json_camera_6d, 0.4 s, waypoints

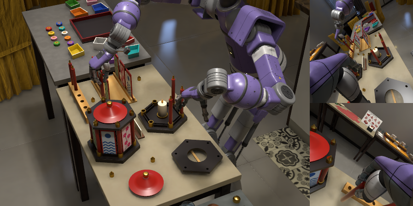R -229 -95 1929, 1 79 61, -92 25 -31, 8, tips 15 33 124, 24 55 125, 7 57 125, -10 42 56. L 143 32 1660, 2 79 61, 69 43 -58, 96, tips 15 12 123, 21 -106 124, 4 -106 125, -13 -107 122. Base. Camera 1270, -2 -79 -61
{"right": {"position": [-0.229, -0.095, 1.929], "rotation": [0.400, 0.557, -0.728, -0.916, 0.253, -0.310], "gripper": 0.008, "thumb": [0.015, 0.033, 0.124], "index": [0.024, 0.055, 0.125], "middle": [0.007, 0.057, 0.125], "ring": [-0.010, 0.042, 0.056]}, "left": {"position": [0.143, 0.032, 1.660], "rotation": [0.720, -0.435, 0.541, 0.694, 0.433, -0.576], "gripper": 0.096, "thumb": [0.015, 0.012, 0.123], "index": [0.021, -0.106, 0.124], "middle": [0.004, -0.106, 0.125], "ring": [-0.013, -0.107, 0.122]}, "base": [0.000, 0.000, 0.000]}

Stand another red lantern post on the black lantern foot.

{"right": {"position": [-0.141, -0.071, 1.892], "rotation": [0.400, 0.562, -0.724, -0.916, 0.245, -0.317], "gripper": 0.000, "thumb": [0.015, 0.045, 0.120], "index": [0.023, 0.050, 0.123], "middle": [0.006, 0.050, 0.122], "ring": [-0.010, 0.042, 0.056]}, "left": {"position": [0.143, 0.032, 1.660], "rotation": [0.720, -0.434, 0.541, 0.694, 0.433, -0.575], "gripper": 0.096, "thumb": [0.015, 0.012, 0.123], "index": [0.021, -0.106, 0.124], "middle": [0.004, -0.106, 0.125], "ring": [-0.013, -0.107, 0.122]}, "base": [0.000, 0.000, 0.000]}
